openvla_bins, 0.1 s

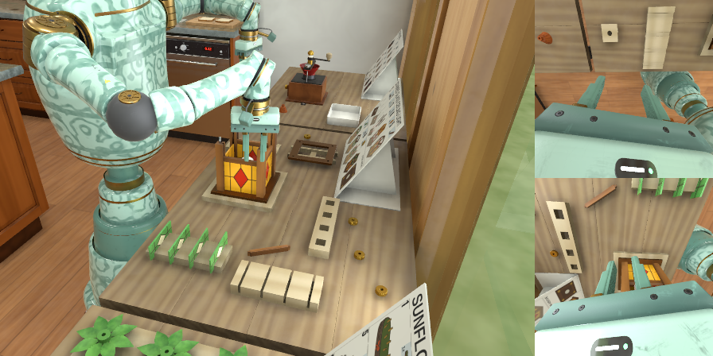R -32 -55 997, -3 85 52, -100 -2 -3, 28. L -66 -380 1470, -1 86 52, -49 45 -75, 64. Base. Camera 1468, 3 -86 -51

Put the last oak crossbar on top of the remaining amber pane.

133 148 122 127 161 147 64 128 128 128 128 128 128 149 128 128 128
